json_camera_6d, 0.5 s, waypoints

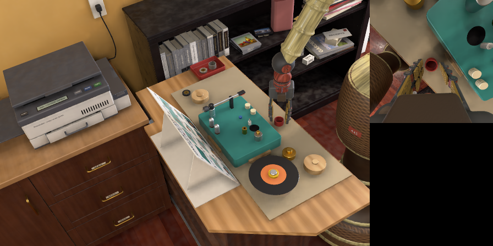R 391 -26 1595, 12 70 71, -98 -2 19, 48. Camera 1207, -13 -70 -71
{"arm": {"position": [0.391, -0.026, 1.595], "rotation": [-0.144, 0.716, -0.683, -0.982, -0.020, 0.187], "gripper": 0.048}}

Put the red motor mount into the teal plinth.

{"arm": {"position": [0.391, -0.022, 1.598], "rotation": [-0.144, 0.716, -0.683, -0.982, -0.020, 0.186], "gripper": 0.015}}
